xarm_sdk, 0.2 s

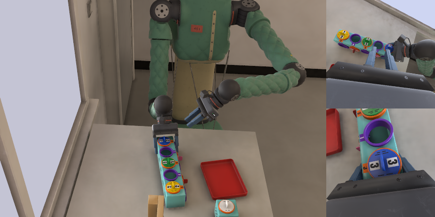R 903 -228 885, 68 7 -73, 11 -99 0, 81. L 937 -142 1083, 14 -73 -67, -98 -19 0, 25. Camera 2148 -302 2102, -79 3 -62, 2 100 3
right.set_servo_cartesian([903.4, -228.0, 885.2, -179.9, -43.0, 6.1])
right.set_gripper_position(624)
left.set_servo_cartesian([937.3, -142.4, 1083.4, 179.9, -47.9, -78.9])
left.set_gripper_position(194)

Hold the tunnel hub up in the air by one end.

right.set_servo_cartesian([903.0, -227.5, 885.9, -179.9, -43.0, 6.1])
right.set_gripper_position(547)
left.set_servo_cartesian([937.2, -142.4, 1083.5, 179.9, -47.9, -78.9])
